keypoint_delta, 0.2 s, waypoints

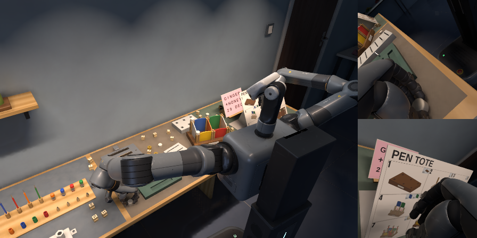R 507 770 1264, 1 100 -1, 11 1 99, 15, tips 17 31 124, 25 63 125, 6 62 125, -13 41 66. L -205 989 742, 0 100 0, -88 0 -48, 15, tips 17 -29 123, 25 -62 124, 6 -60 125, -13 -40 64. Base. Camera 1012, 1 57 82, 100 -2 0

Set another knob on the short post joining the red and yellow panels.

R501500500499500496500500505t500500500i500500500m500500500r500500500 L509472509514499508488499494t502476492i499512496m500513494r500500498 B500500500
